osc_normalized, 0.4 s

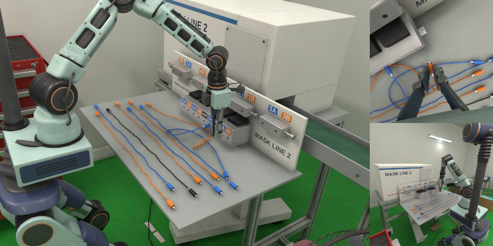R 535 -161 82, 9 -2 -100, -19 -98 0, 12. Base. Camera -151 -991 696, 48 73 -48, 85 -53 5

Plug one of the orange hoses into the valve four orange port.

[0.122, 0.100, -0.155, -0.012, 0.006, 0.313, 1.00, 0.000, 0.000, 0.000]
